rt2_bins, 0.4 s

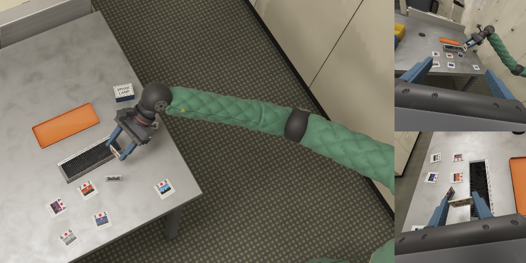R 960 -139 900, 34 67 -66, 89 -46 -1, 49. L 790 297 1055, 48 -84 -25, -84 -52 13, 110. Camera 672 325 2345, 5 -39 -92, -94 -33 8

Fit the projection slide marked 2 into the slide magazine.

0 181 168 129 128 128 115 152 128 128 128 128 128 128 0
